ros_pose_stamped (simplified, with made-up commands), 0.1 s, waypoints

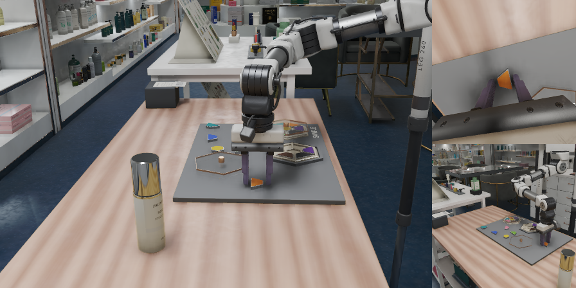R 771 5 29, 0 0 -100, 86 -50 0, 39. Base. Camera 1259 870 479, -39 -86 -35, -91 42 -2
pose: {position: {x: 0.7706, y: 0.0052, z: 0.0289}, orientation: {x: 0.867, y: 0.498, z: 0.001, w: 0.001}}
gripper: {position: 0.0389}
base: {forward: 0.0000, left: 0.0000, turn_left: 0.000}

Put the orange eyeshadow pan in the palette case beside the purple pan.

pose: {position: {x: 0.7707, y: 0.0050, z: 0.0293}, orientation: {x: 0.867, y: 0.498, z: 0.001, w: 0.001}}
gripper: {position: 0.0330}
base: {forward: 0.0001, left: 0.0000, turn_left: 0.001}
